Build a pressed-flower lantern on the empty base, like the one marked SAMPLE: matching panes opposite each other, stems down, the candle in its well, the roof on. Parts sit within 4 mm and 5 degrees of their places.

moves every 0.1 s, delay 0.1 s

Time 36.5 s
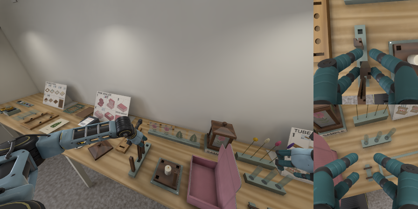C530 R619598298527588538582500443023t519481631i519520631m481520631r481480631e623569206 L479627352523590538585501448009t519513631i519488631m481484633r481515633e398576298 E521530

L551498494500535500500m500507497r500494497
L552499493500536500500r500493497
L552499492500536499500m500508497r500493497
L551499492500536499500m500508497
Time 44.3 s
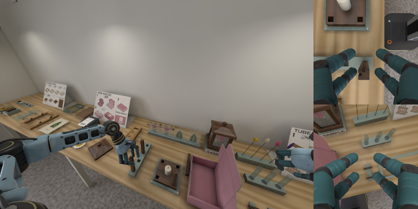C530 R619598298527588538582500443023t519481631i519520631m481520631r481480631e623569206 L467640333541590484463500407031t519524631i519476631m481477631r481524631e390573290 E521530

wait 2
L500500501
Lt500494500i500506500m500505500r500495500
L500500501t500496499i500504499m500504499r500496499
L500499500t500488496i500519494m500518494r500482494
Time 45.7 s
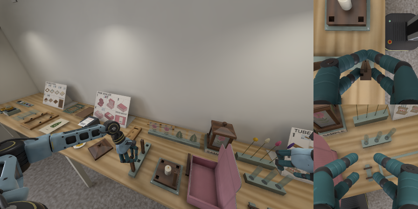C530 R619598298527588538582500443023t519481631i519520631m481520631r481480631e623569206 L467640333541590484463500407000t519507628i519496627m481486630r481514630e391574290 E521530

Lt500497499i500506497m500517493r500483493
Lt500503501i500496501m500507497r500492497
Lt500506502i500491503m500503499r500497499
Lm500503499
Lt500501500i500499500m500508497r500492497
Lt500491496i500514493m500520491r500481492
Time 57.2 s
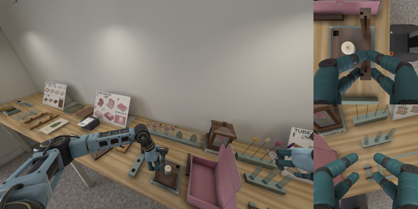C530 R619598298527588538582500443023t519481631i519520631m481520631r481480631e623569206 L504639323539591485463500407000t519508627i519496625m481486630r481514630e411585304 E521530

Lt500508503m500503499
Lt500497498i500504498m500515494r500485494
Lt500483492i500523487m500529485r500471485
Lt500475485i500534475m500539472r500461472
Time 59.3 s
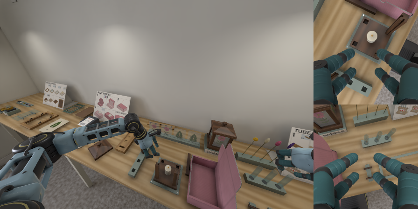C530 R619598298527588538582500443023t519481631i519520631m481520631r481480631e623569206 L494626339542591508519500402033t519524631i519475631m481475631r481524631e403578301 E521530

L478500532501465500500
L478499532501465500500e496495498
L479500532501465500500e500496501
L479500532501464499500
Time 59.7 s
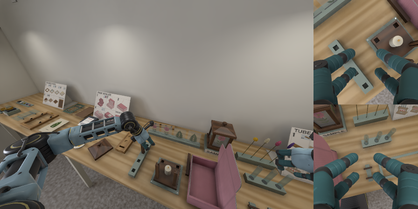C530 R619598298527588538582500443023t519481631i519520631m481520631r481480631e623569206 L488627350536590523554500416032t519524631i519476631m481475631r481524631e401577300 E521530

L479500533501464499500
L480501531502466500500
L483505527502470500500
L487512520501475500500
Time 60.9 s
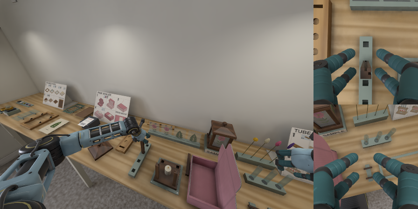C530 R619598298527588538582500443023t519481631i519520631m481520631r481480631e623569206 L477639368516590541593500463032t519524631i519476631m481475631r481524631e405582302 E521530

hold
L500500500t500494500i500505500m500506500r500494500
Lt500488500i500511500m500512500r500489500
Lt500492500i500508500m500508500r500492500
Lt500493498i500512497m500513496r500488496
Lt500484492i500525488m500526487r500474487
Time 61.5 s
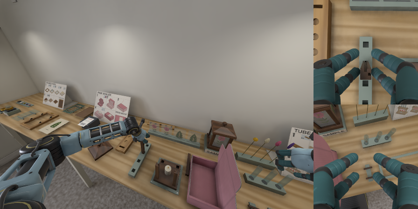C530 R619598298527588538582500443023t519481631i519520631m481520631r481480631e623569206 L477640368516590541593500463014t519515631i519484631m481484631r481516631e405582302 E521530

Lt500478488i500533480m500535478r500465479
Lt500484492i500523486m500533481r500468481
Lt500493496i500511493m500525487r500475487
Lt500499500i500502499m500516493r500484493
Lt500506502i500493503m500507498r500494498
Lt500508503i500490504m500503499r500497499
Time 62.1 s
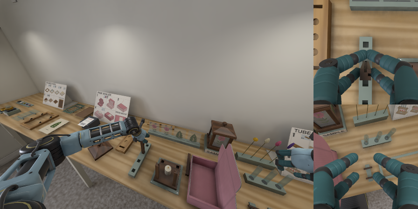C530 R619598298527588538582500443023t519481631i519520631m481520631r481480631e623569206 L477640368516590541593500463000t519508628i519495626m481486631r481514630e405582302 E521530

Lt500506502
Lt500496498i500505497m500514494r500486494
Lt500485493i500520489m500526486r500474487
Lt500479488i500530480m500536476r500464477
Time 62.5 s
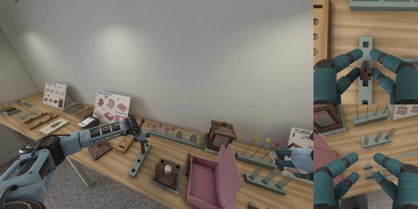C530 R619598298527588538582500443023t519481631i519520631m481520631r481480631e623569206 L477640368516590541593500463003t519510628i519491628m481485631r481514630e405582302 E521530

Lt500485492i500522485m500535478r500466478
Lt500492496i500513492m500528485r500473485
Lt500498499i500504497m500519491r500481491
Lt500505502i500495502m500510496r500490496
Lt500509503i500488504m500503499r500497499
Li500490504
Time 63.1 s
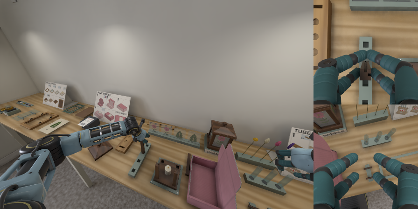C530 R619598298527588538582500443023t519481631i519520631m481520631r481480631e623569206 L477640368516590541593500463000t519510628i519494626m481485630r481514630e405582302 E521530

Lt500495498i500506497m500517493r500483493
Lt500482491i500525486m500532482r500469482
Lt500476486i500533476m500540472r500461472
Lt500484490i500524482m500539473r500462473
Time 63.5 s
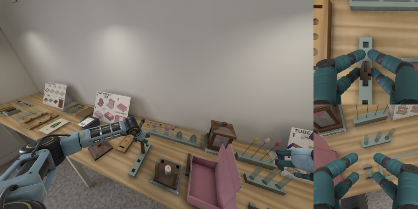C530 R619598298527588538582500443023t519481631i519520631m481520631r481480631e623569206 L477640368516590541593500463000t519507626i519496625m481486630r481514630e405582302 E521530

Lt500490494i500516489m500532480r500468480
Lt500496498i500508495m500525487r500476487
Lt500502501i500499500m500516493r500484493
Lt500508503i500490504m500506498r500494498
Lt500509504i500487505m500503499r500497499
Lt500502501i500496502m500511496r500490496
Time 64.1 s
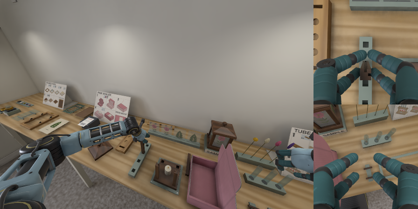C530 R619598298527588538582500443023t519481631i519520631m481520631r481480631e623569206 L477640368516590541593500463008t519514629i519489627m481485631r481515631e405582302 E521530

Lt500487494i500517491m500527486r500474486
Lt500476486i500533477m500539473r500461473
Lt500480488i500529479m500539472r500460472
Lt500486493i500520487m500536476r500464476
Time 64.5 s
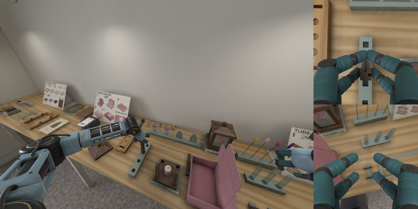C530 R619598298527588538582500443023t519481631i519520631m481520631r481480631e623569206 L477640368516590541593500463000t519507626i519496624m481486630r481514630e405582302 E521530

Lt500492496i500512493m500529483r500471483
Lt500499500i500503498m500521490r500479490
Lt500505502i500495502m500512495r500488495
Lt500510504i500486505m500503499r500497499
Li500488505r500497499
Lt500495498i500506498m500519492r500481492
Lt500480490i500527484m500533480r500467480
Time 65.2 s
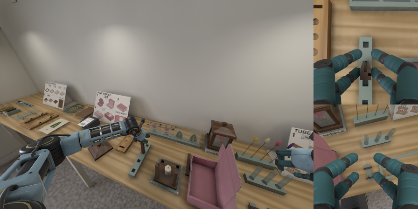C530 R619598298527588538582500443023t519481631i519520631m481520631r481480631e623569206 L477640368516590541593500463011t519514629i519487628m481485631r481515630e405582302 E521530

Lt500475486i500534477m500540472r500460472
Lt500484490i500523482
Lt500490495i500515490m500533480r500467480
Lt500496498i500507496m500525487r500475487
Lt500502501i500498501m500517493r500484493
Lt500508503i500489504m500507497r500493497
Lt500510504i500486505m500503499r500497499
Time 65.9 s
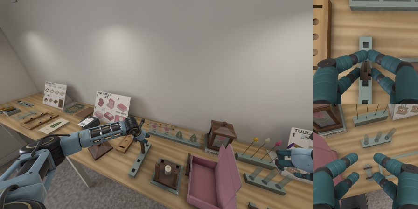C530 R619598298527588538582500443023t519481631i519520631m481520631r481480631e623569206 L477640368516590541593500463000t519510627i519494625m481485631r481514630e405582302 E521530

Lt500502501i500496502m500511496r500490496
L500498499t500487494i500517491m500527486r500474486
L500489499t500475486i500533478m500539473r500461474
L500478498i500529479m500539471r500461472
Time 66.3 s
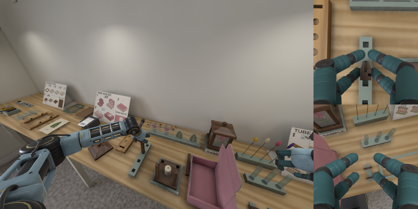C530 R619598298527588538582500443023t519481631i519520631m481520631r481480631e623569206 L477639368516590541593500463000t519507626i519495624m481486630r481514630e405582302 E521530

L502469497500502500500t500487492i500520486m500536475r500464475
L506467495500505500500t500493496i500512493m500529483r500471483
L513475493500515500500t500499500i500503499m500521490r500479490
L519486490499526501500t500505502i500494503m500512495r500488495
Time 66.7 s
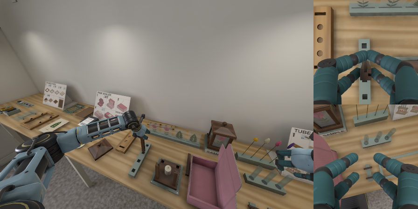C530 R619598298527588538582500443023t519481631i519520631m481520631r481480631e623569206 L480628367519590540590500456000t519508626i519496624m481486630r481514630e405579302 E521530

L524494487500533501500t500510504i500486505m500503499r500497499
L526498485500535500500i500487505
L527499484500535499500t500495498i500507497m500519492r500481492
L527499484499536500500t500480490i500527484m500534480r500466480
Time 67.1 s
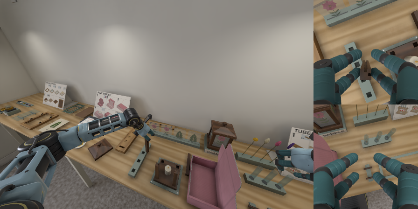C530 R619598298527588538582500443023t519481631i519520631m481520631r481480631e623569206 L489627361533590528564501423011t519515629i519487628m481485631r481515630e406579304 E521530

L527499484499536500500t500475486i500534477m500540472r500460472
L526499483500536500500t500484490i500523483
L526500483500535499500t500490494i500515490m500533479r500467479
L526500483500535500500t500496498i500507496m500526486r500475486
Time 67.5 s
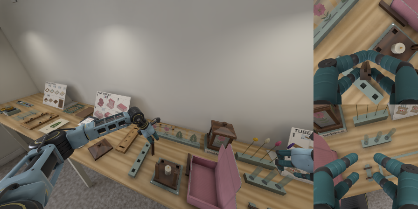C530 R619598298527588538582500443023t519481631i519520631m481520631r481480631e623569206 L499627355542590511523500403000t519507626i519497623m481486631r481513630e412580307 E521530

L525500483500535500500t500502501i500498501m500517492r500484493
L524500483500535500500t500508503i500489504m500507497r500493497
L521502485500533500500t500510504i500486506m500503499r500497499
L517505487500530500500t500502502i500496502m500511496r500490496
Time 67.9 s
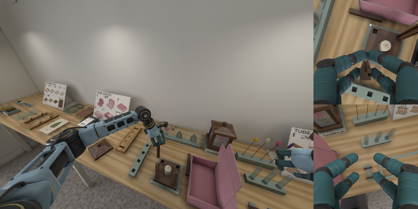C530 R619598298527588538582500443023t519481631i519520631m481520631r481480631e623569206 L508627349543590491480500402009t519515629i519489627m481485631r481515631e421582310 E521530

L512511491500520500500t500487494i500517491m500527486r500474486
L507515494t500475486i500533477m500539473r500461473
L503512497t500479488i500529480m500539472r500461472
Lt500486492i500519487m500537475r500464476
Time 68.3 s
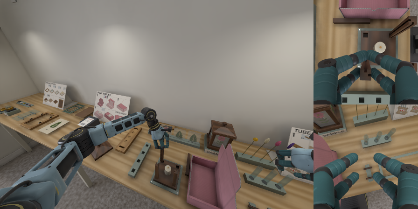C530 R619598298527588538582500443023t519481631i519520631m481520631r481480631e623569205 L512632346540590484463500407000t519507626i519497623m481486630r481513630e426584311 E521530

Lt500492497i500511494m500529483r500471484
Lt500498500i500503499m500521490r500479490
Lt500504502i500494503m500512495r500488495
Lt500510504i500486505m500503499r500497499
Li500487505
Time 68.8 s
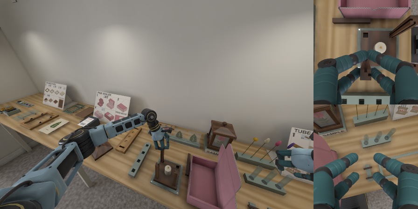C530 R619598298527588538582500443023t519481631i519520631m481520631r481480631e623569206 L512632346540590484463500407000t519510628i519494625m481485631r481514630e426584312 E521530

L498500499t500495498i500506497m500519492r500482492
Lt500480490i500526485m500533481r500467481
Lt500475485i500534476m500540471r500460472
L499499499t500484490i500523483m500539472
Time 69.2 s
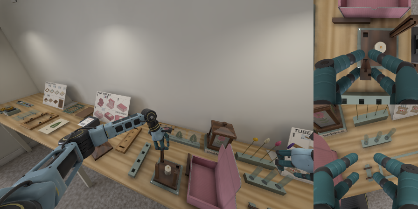C530 R619598298527588538582500443023t519481631i519520631m481520631r481480631e623569206 L512632346541590484463500407000t519507626i519496624m481486631r481514630e426584311 E521530

Lt500490494i500515490m500533479r500468479
Lt500496498i500507496m500525487r500475487
Lt500503501i500498501m500516493r500484493
Lt500508504i500489505m500507498r500493498
Lt500510504i500486506m500503499r500497499
Lt500503502i500494503m500509497r500491497
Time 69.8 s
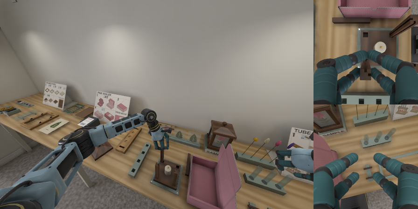C530 R619598298527588538582500443023t519481631i519520631m481520631r481480631e623569206 L512632346540590484463500407005t519512629i519491626m481485631r481515631e426584311 E521530

Lt500488494i500516492m500526487r500475487
Lt500476486i500533478m500538474r500462474
Lt500478487i500530478m500540471r500461472
Lt500488494i500518488m500535477r500466478
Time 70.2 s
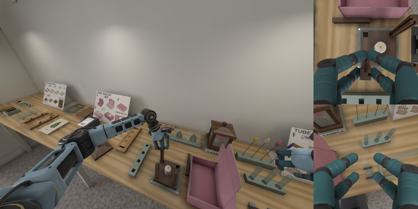C530 R619598298527588538582500443023t519481631i519520631m481520631r481480631e623569206 L512632346540590484463500407000t519507625i519497624m481486631r481514630e426584311 E521530

Lt500494498i500509495m500527485r500473485
Lt500500501i500501500m500518491r500482492
Lt500506503i500492504m500509497r500491497
Lt500510504i500486505m500503499r500497499
Lt500506502i500491503m500507497r500494497
Lt500492496i500511494m500522489r500479489
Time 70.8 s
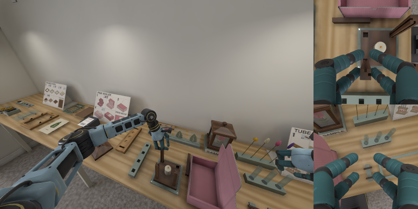C530 R619598298527588538582500443023t519481631i519520631m481520631r481480631e623569206 L512632346540590484463500407013t519515630i519486628m481485631r481515631e426584311 E521530

Lt500479488i500528482m500535478r500465478
Lt500477486i500532478m500540472r500461472
Lt500485492i500521486m500538474r500462475
Lt500492496i500513493m500531482r500470482
Lt500498499i500504498m500523488r500477489
Lt500504502i500496502m500514494r500486495
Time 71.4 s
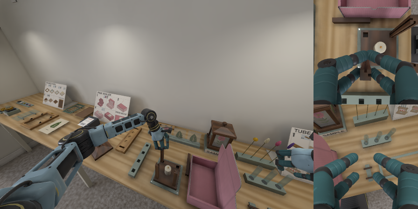C530 R619598298527588538582500443023t519481631i519520631m481520631r481480631e623569206 L512632346540590484463500407000t519507626i519497623m481486630r481514630e426584311 E521530

Lt500510504i500487506m500504499r500496499
L501500499i500486506m500503499r500497499
L504501498501500501500t500497499i500502499m500516493r500484493
L504503498t500482491i500523486m500531482r500469482
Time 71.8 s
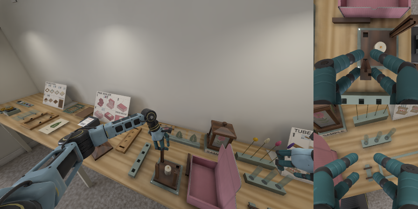C530 R619598298527588538582500443023t519481631i519520631m481520631r481480631e623569206 L512632346540590484463500407014t519516630i519486629m481485631r481515631e426584312 E521530

L503505498t500475485i500534475m500540471r500460471
L501509499500500501500t500483490i500525482m500539472r500461472
L500512499t500489494i500517489m500534478r500466478
L499514499t500495497i500509495m500527485r500473485
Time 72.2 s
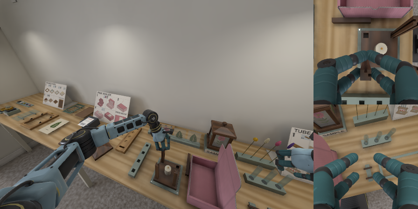C530 R619598298527588538582500443023t519481631i519520631m481520631r481480631e623569206 L513635346539591485463500407000t519506625i519497623m481486630r481514630e428585312 E521530

L499515499t500501501i500501500m500519492r500482492
L499511499t500507504i500492504m500509497r500491497
Lt500510504i500486506m500503499r500497499
Lt500505502i500492503m500507497r500493497
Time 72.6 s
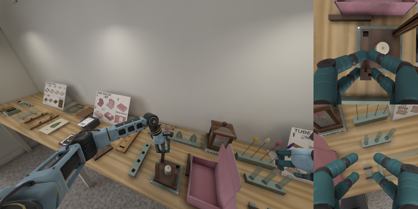C530 R619598298527588538582500443023t519481631i519520631m481520631r481480631e623569205 L513639346539591485463500407000t519510627i519495625m481486631r481514630e428587311 E521530

Lt500490495i500513493m500524488r500476488
Lt500477488i500531480m500537476r500463476
Lt500478487i500531479m500540472r500460472
Lt500486492i500520486m500537475r500463475
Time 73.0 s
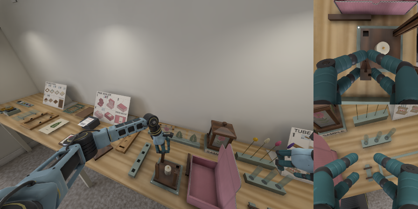C530 R619598298527588538582500443023t519481631i519520631m481520631r481480631e623569206 L513640346539591485463500407000t519507626i519497623m481486630r481513630e428587311 E521530

Lt500492496i500512493m500530483r500470483
Lt500498499i500503498m500522489r500478489
Lt500504502i500495503m500513495r500487495
Lt500510504i500486506m500503499r500497499
hold
Lt500495498i500506497m500519492r500481492
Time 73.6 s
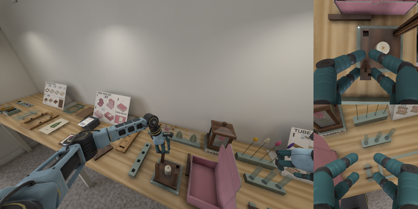C530 R619598298527588538582500443023t519481631i519520631m481520631r481480631e623569206 L513640346539591485463500407009t519514629i519489627m481485631r481515631e428587311 E521530

Lt500480490i500526484m500534480r500467480
Lt500475485i500533476m500540471r500460471
Lt500484490i500523483m500539472r500461472
Lt500490494i500515490m500533479r500467479
Lt500496499i500507497m500525487r500475487
Lt500502501i500498501m500516493r500484493
Lt500508504i500489505m500507498r500493498
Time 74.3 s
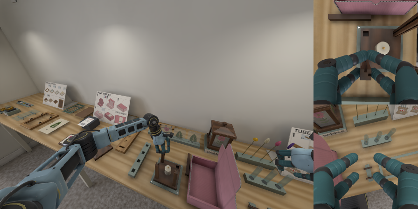C530 R619598298527588538582500443023t519481631i519520631m481520631r481480631e623569206 L513640346539591485463500407000t519508626i519496624m481486630r481514630e428587311 E521530

Lt500510504i500486505m500503499r500497499
Lt500502501i500496502m500510496r500490496
Lt500487494i500517491m500527486r500474486
Lt500475486i500533478m500539473r500461473
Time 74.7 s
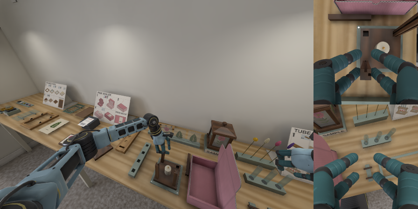C530 R619598298527588538582500443023t519481631i519520631m481520631r481480631e623569206 L513640346539591485463500407010t519514629i519488628m481485631r481514631e428587311 E521530

Li500529480m500540472r500461472
Lt500487492i500519487m500536476r500464476
Lt500493496i500511493m500529483r500471483
Lt500499500i500503499m500521490r500479490
Lt500505502i500494503m500512495r500488495
Lt500510504i500486506m500503499r500497499
hold
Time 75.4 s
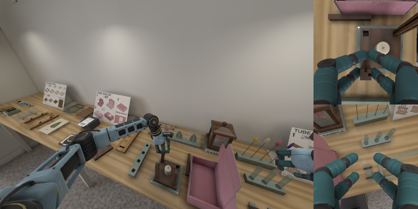C530 R619598298527588538582500443023t519481631i519520631m481520631r481480631e623569206 L513640346539591485463500407004t519512628i519492626m481485631r481515630e428587311 E521530

Lt500495498i500506497m500519492r500482492
Lt500480490i500526484m500533480r500467480
Lt500475486i500534476m500540472r500460472
Lt500484490i500523483m500539472
